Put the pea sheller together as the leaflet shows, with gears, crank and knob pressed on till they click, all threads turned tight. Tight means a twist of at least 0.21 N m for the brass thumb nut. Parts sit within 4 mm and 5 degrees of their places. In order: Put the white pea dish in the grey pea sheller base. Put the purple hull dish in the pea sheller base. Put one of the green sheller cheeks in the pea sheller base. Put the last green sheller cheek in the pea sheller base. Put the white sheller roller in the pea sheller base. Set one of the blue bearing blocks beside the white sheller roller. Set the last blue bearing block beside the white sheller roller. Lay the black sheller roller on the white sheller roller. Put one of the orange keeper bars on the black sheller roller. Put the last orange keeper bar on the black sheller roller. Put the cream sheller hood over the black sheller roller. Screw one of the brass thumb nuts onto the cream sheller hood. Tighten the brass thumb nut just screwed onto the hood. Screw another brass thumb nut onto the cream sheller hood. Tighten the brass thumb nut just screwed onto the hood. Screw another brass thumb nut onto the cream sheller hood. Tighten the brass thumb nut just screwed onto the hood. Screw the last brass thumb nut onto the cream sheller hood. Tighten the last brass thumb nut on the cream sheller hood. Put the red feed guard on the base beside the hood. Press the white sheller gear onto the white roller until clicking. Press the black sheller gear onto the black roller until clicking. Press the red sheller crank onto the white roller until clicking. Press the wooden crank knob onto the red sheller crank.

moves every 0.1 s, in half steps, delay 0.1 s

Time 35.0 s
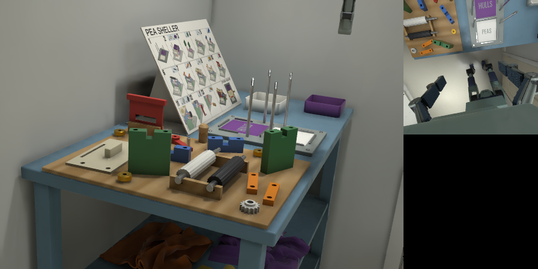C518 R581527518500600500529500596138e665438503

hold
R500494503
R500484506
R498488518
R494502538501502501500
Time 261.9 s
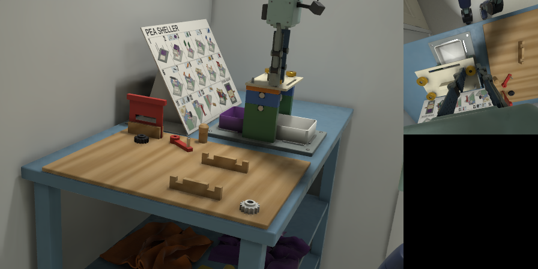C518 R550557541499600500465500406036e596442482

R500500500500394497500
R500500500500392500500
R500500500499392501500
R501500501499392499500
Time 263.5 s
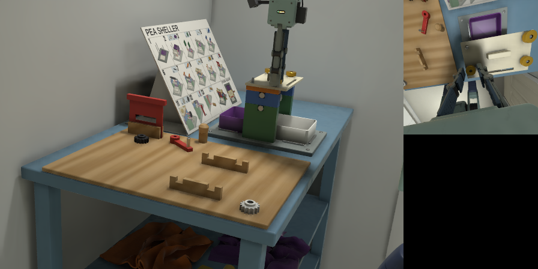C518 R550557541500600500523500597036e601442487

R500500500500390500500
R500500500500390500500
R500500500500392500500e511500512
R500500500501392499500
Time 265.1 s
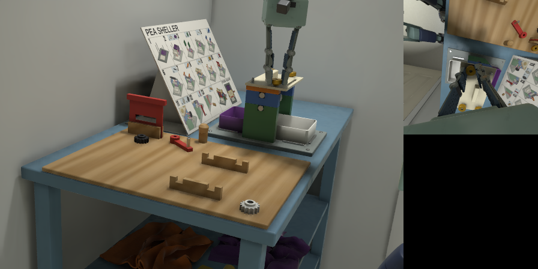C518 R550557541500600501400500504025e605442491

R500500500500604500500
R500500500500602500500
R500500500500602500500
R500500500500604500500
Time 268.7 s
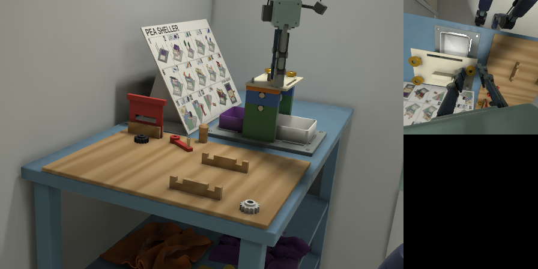C518 R550558541500600501510500400036e596442483

R500500500500396500500
R500500500499396499500
R500500500499396499500
R500500500499396499500
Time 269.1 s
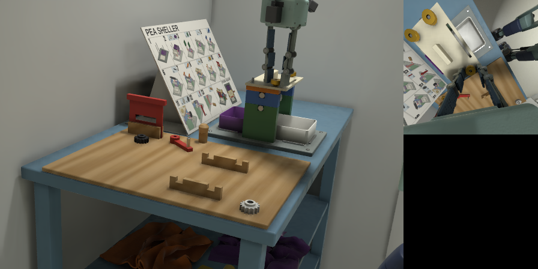C518 R550558541500600501583500444036e598442484

R500500500500398500500
R500500500500398500500
R500500500499398499500
R500500500499396499500
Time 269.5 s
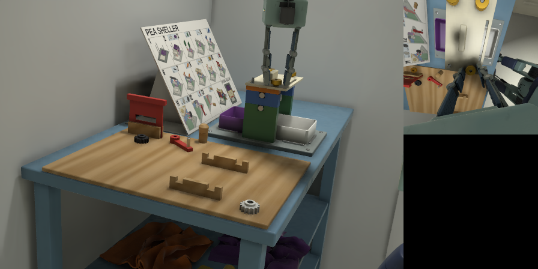C518 R550558541500600501598500519036e599442486

R500500500500398500500e512500511
R500500500500398500500
R501500501500400500500
R499500499499398499500
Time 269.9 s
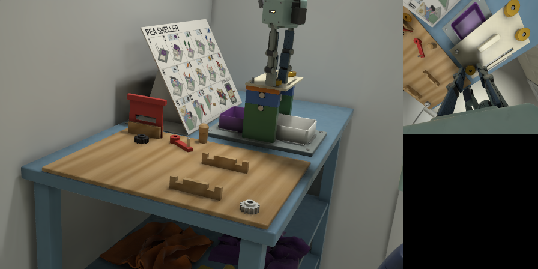C518 R550558541500600501557500582036e601442487

R500500500499396499500
R500500500500398500500
R500500500500398500500
R500500500500396500500
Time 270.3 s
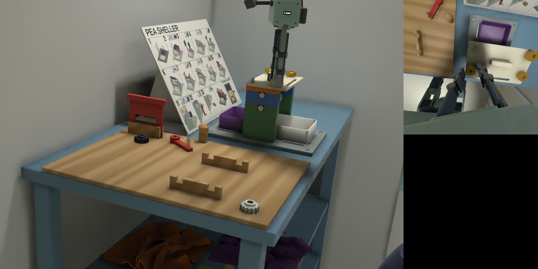C518 R550558541500600501483499599036e603442489

R500500500500396500500
R500500500500396500500
R500500500500396500500
R500500500500398500500
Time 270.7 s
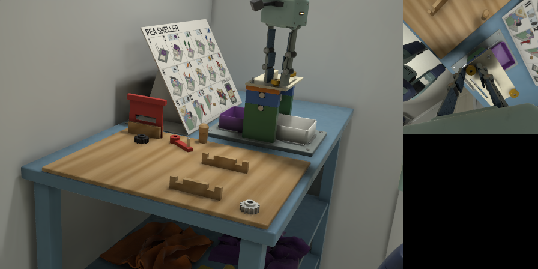C518 R550558541500600500419499558036e604442490

R500500500500396500500
R500500500500396500500
R500500500500402500500
R500500500500418500500
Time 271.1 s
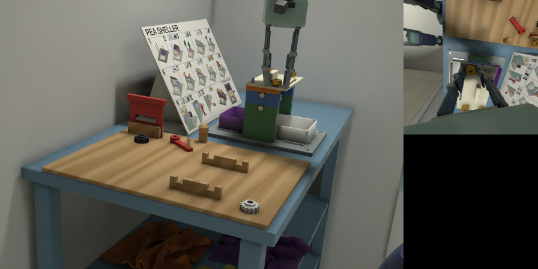C518 R550558541499600500400500493036e605442491

R500500500500438500464
R500500500500472500500
R500500500500512500500
R500500500500558500500
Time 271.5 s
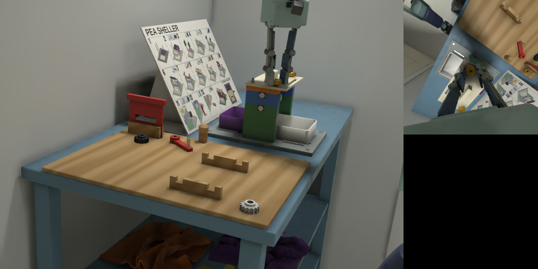C518 R550558541500600500408500460027e606442492

R500500500500592500500
R500500500500606500500
R500500500500608500500
R500500500500610500500
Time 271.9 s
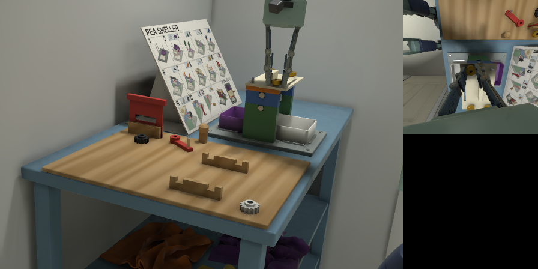C518 R550558541500600500403499526025e605442491

R500500500500612500500
R500500500500612500500
R501500499500608500500
R501500499500608500500
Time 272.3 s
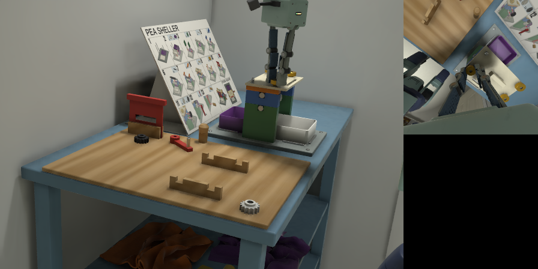C518 R550558541500600500454500589025e603442489

R501500499500610500500
R501500499500608500500
R501500499500608500500
R501500499500608500500
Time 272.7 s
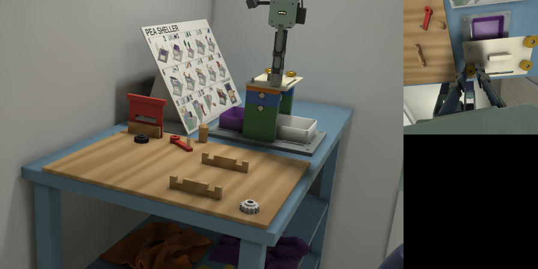C518 R550558541500600500544500590025e601442487

R501500499500608500500e500500497
R501500499500610500500
R501500499500608500500
R501500499500610500500
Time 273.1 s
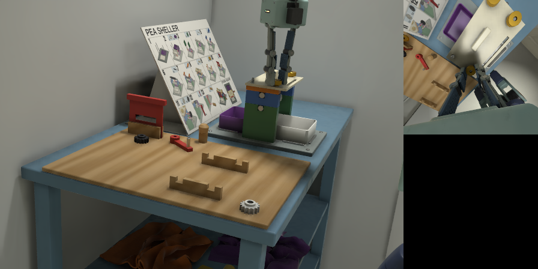C518 R550558541500600500592500538025e600442487

R501500499501608501500
R501500499501608501500
R501500499500608500500
R501500499500608500500
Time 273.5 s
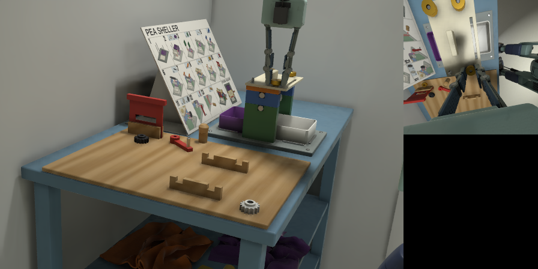C518 R550558541500600500586500449025e598442485

R501500499501608501500
R501500499501608501500
R500500500500610500500
R500500500500608500500
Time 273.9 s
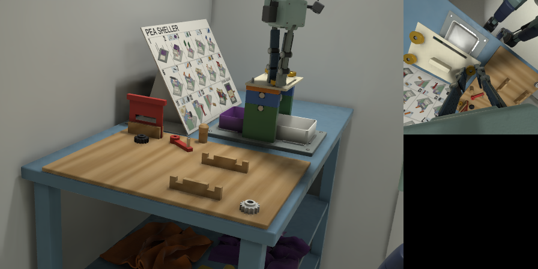C518 R550558541500600500521500402025e597442484

R500500500501606501500
R500500500501588501500
R500500500500566500500
R500500500500538500500
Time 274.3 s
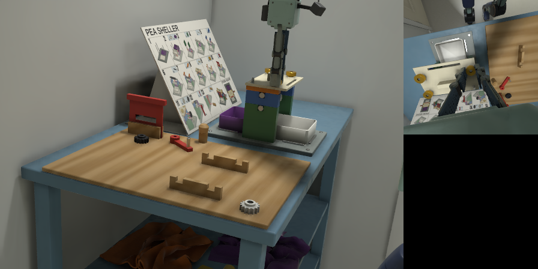C518 R550558541499600500461500408025e596442482

hold
hold
R500500500500490500511
R500500500500474500500
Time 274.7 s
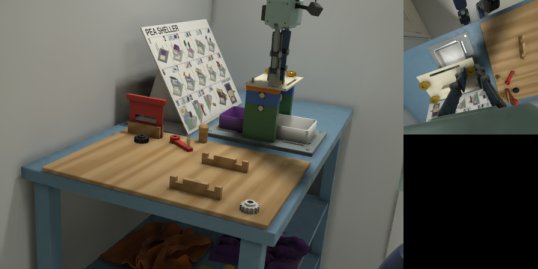C518 R550558541500600500454500411028e595442482

R500500500500440500500
R500500500500410500500
R500500500500396500500
R500500500500392500500
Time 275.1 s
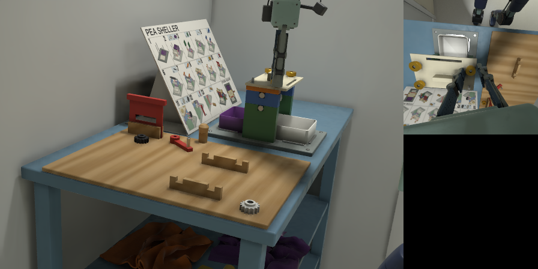C518 R550558541499600500501500400036e596442483

R500500500500390497500
R500500500500392497500
R500500500500392500500
R500500500499392501500
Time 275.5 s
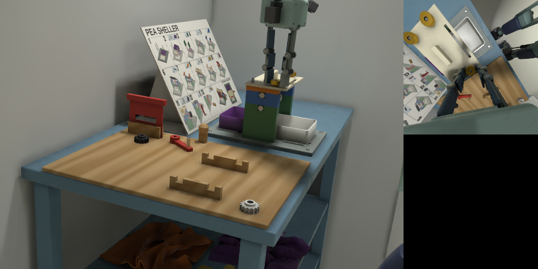C518 R550558541500600501581501442036e598442484

R500500500499394499500
R500500500499392499500
R500500500500394500500
R500500500500392500500e512500511
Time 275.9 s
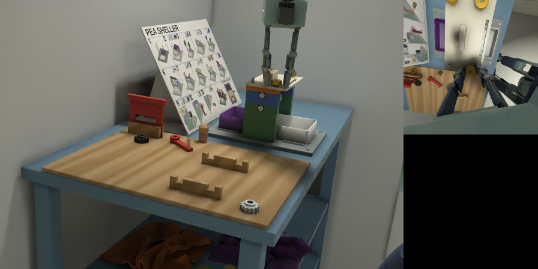C518 R550558541500600500600500509036e599442485

R500500500500390500500
R500500500499392499500
R500500500499392499500
R500500500500392500500
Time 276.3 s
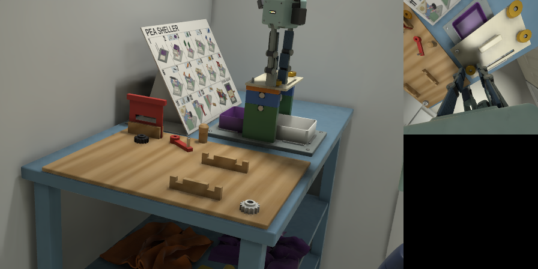C518 R550558541500600500552500585036e601442488

R500500500500394500500
R500500500500392500500
R500500500500390500500
R500500500500392500500
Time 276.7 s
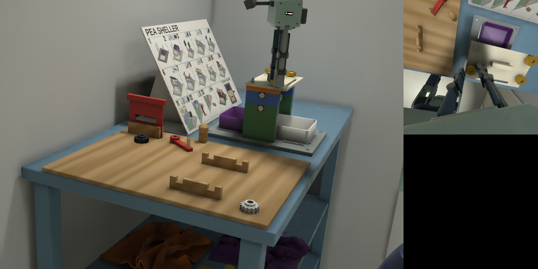C518 R550558541500600500473499596036e603442489

R500500500500394500500
R500500500500390500500
R500500500500392500500
R500500500500396500500
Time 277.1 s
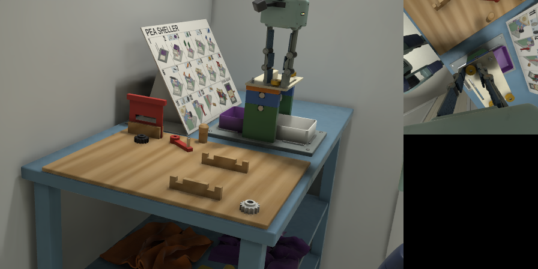C518 R550558541499600500412499547036e604442490

R500500500500412500500
R500500500501436499464
R500500500501474499500
R499500499500510500500
